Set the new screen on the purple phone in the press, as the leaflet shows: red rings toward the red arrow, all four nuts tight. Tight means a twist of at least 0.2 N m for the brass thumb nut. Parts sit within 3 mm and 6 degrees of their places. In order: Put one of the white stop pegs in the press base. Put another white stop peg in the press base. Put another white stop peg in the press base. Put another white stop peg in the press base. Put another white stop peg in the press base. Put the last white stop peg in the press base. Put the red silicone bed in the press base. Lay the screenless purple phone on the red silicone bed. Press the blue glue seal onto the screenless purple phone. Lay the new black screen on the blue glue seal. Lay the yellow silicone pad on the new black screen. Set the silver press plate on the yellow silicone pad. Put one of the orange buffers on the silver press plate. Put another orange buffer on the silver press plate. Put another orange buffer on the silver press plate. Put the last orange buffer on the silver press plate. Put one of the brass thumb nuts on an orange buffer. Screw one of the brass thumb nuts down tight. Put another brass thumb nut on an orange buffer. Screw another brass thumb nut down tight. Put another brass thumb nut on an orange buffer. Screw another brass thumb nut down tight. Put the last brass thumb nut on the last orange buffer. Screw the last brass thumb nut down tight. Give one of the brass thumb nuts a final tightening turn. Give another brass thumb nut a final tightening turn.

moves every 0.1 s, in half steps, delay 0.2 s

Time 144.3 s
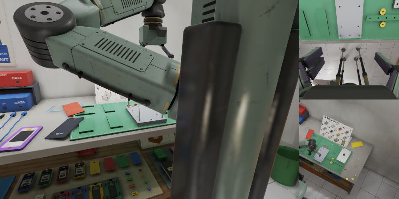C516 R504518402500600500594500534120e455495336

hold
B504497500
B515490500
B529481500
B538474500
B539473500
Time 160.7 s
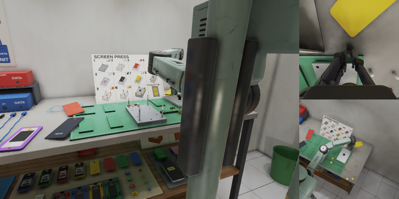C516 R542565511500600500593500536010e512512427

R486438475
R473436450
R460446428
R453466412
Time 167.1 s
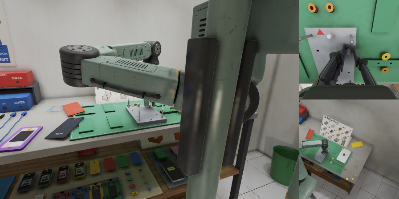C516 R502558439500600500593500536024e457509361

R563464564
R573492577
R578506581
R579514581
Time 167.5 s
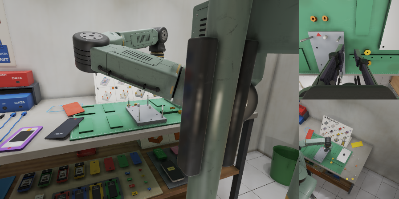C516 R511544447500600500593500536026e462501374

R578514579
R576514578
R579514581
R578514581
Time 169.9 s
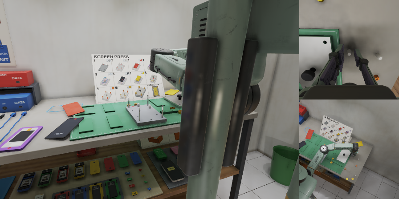C516 R564564501500600500593500537026e513510427

R500500500500500500480
hold
hold
hold
hold
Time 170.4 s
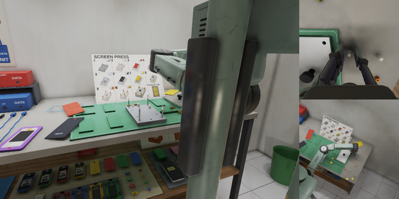C516 R564565501500600500593500537023e513510427

hold
hold
hold
hold
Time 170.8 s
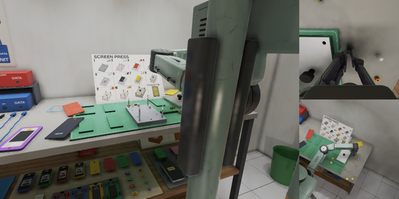C516 R564565501500600500593500537010e513510427

hold
R495478491
R489458480
R470444456
R456444433
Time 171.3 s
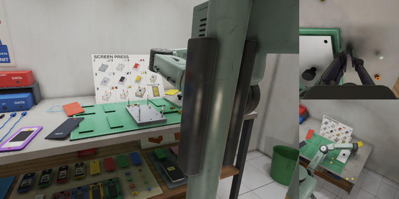C516 R564562500500600500593500537009e513510427

R444444415
R441452410
R438470406
R435486403
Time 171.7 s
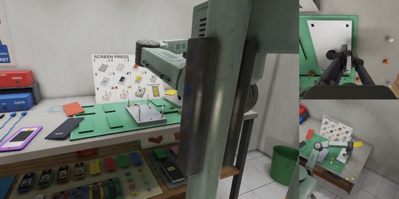C516 R554551486500600501593500537010e499503419

R434496400e417490417
R436500401
R434502400
R436504401
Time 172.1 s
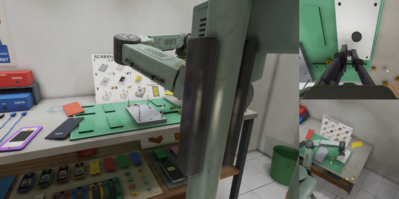C516 R541548466500600501593500537010e481499403

R434504400
R436504401
R438504402
R436504401
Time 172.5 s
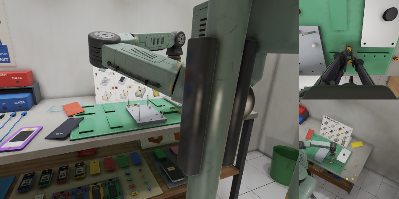C516 R528549446500600501593500537009e467500383

R435504403
R441506410
R458516433498502499496
R477526465
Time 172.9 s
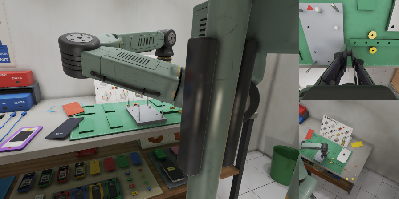C516 R514549426500600501593500537009e458504360

R492522488
hold
hold
hold
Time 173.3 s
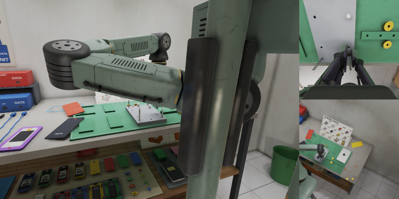C516 R510553419500600500593500536009e455509349

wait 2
R498516499
R498532499
R500534500
R500526500
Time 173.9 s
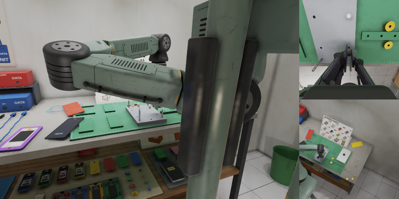C516 R510555419500600500593500536009e455509349

R500520500
R500518500
R500510500
hold
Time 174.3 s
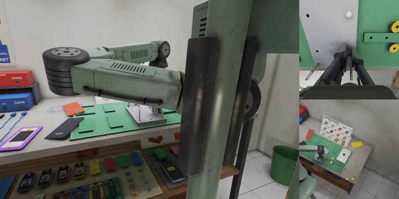C516 R510561419500600500593500536009e455512348

hold
R500502500500500500515
hold
hold
hold
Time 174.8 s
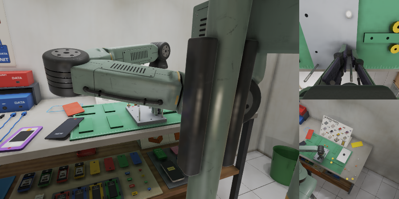C516 R510562419500600500593500536009e455513348

hold
hold
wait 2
R500478500
R504456501500500500503
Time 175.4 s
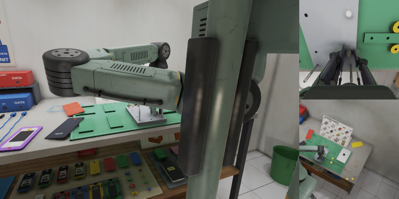C516 R510562419500600500593500536024e455513348

R523446512
R549454524e513456553
R576474537
R592496544
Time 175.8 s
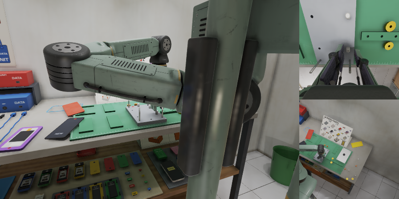C516 R512555420500600500593500537027e456509350

R602506547
R602508547
R600508547
R604508548
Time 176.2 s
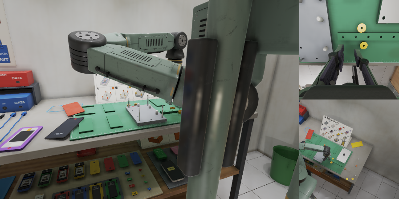C516 R530552428500600500593500536027e461501370

R602508547
R602508547
R601508549
R599508548
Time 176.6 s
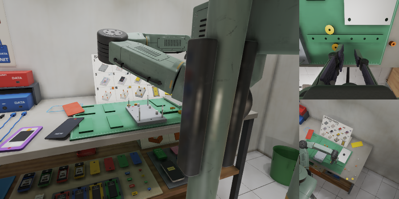C516 R551553438499600500593501536027e474497392

R604508548
R600508547
R600508547
R592506545
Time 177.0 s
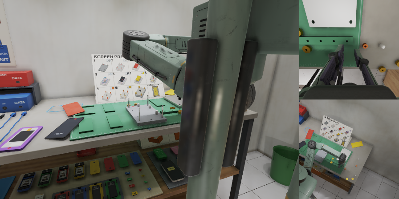C516 R573555448499600500593501536027e491496410

R576506537
R550504525
R525502512
hold
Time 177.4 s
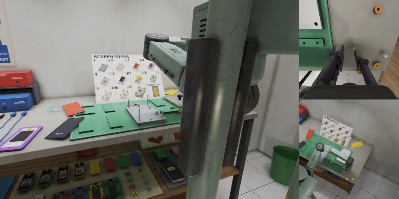C516 R592556457499600500593501536027e509497422

hold
hold
R497512497
R494522493
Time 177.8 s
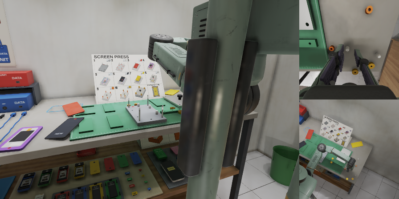C516 R595556458500600500593500537027e512497423

R493530495500498500500
R495530496
R498528499
R500524500
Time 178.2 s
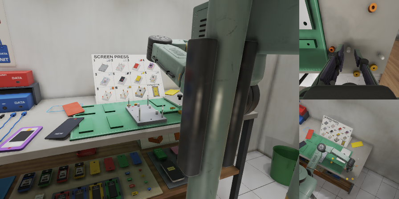C516 R594560457500600500593500537027e510499423

R500514500
hold
R500500500
R500500500500500500479
